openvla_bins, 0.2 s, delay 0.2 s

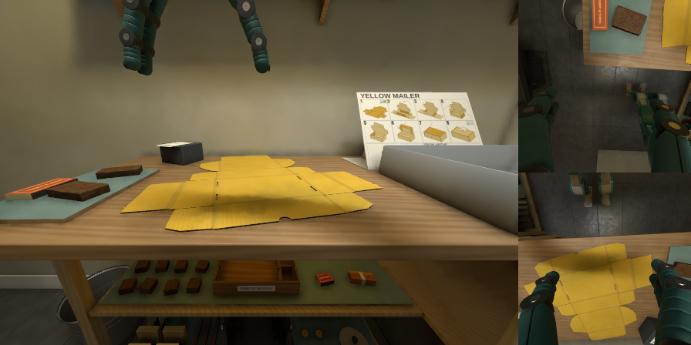R -71 -136 207, 0 95 30, -100 0 0, 126, tips 0 -75 146, 12 74 147, -12 74 147. L -467 -135 143, 0 96 29, 100 0 0, 126, tips 0 75 145, 12 -74 147, -12 -74 147. Base. Head 0 17. Camera 168, 0 -96 -30

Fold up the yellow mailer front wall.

128 128 128 128 128 128 255 128 128 128 128 128 128 128 128 128 124 132 132 130 123 120 255 128 128 128 128 128 128 128 128 128 128 128 128 128 128
